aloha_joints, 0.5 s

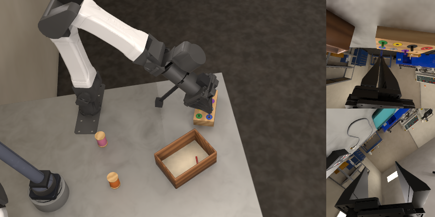R joints -57 -60 167 10 18 2, 270 -327 127, 95 27 -14, -18 87 46, 75. L joints 7 -4 134 5 86 -5, 429 244 59, 70 -17 -69, 24 97 1, 4. Camera 417 -472 1009, -10 60 -79, 100 5 -8
[0.128, -0.076, 2.331, 0.082, 1.495, -0.089, 0.05, -1.003, -1.047, 2.912, 0.176, 0.322, 0.039, 1.00]

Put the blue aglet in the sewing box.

[0.361, -0.162, 2.200, 0.339, 1.586, -0.005, 0.00, -1.003, -1.047, 2.912, 0.176, 0.322, 0.039, 1.00]
